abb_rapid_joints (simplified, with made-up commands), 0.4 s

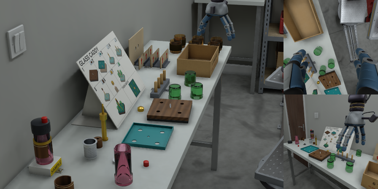R joints 72 2 125 0 53 -162, 401 -363 1062, 0 0 -100, 0 100 0, 126, tips 18 -74 147, 18 74 147, -18 74 147, -18 -74 147. Torso joints 405. Base. Camera 2277 497 1672, -76 -51 -40, -55 83 -2
MoveAbsJ [72.2,2.3,124.6,0.1,53.0,-162.3], v10, fine, tool0;
g_MoveTo 126.1;
Set_thumb [18.4,-73.8,146.7];
Set_index [18.4,73.6,146.7];
Set_middle [-18.4,73.6,146.7];
Set_ring [-18.4,-73.6,146.7];
Set_torso [405.5];
Set_base [0.0,0.0,0.0];

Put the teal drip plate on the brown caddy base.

MoveAbsJ [72.2,2.3,124.7,0.0,53.0,-162.2], v150, fine, tool0;
Set_base [112.9,32.0,-10.4];
